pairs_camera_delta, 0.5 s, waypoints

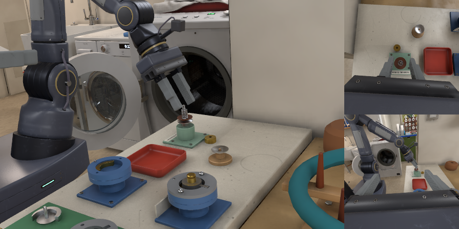R -255 -87 609, 46 -18 87, 89 11 -45, 110. L 24 -29 926, 48 87 -4, -61 30 -73, 38. Camera 368, -8 -94 -32

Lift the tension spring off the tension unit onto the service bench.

R: position x=+1 y=+0 z=+0 | L: position x=+1 y=+19 z=+8 rotation rx=+0.0 ry=-0.2 rz=+0.0
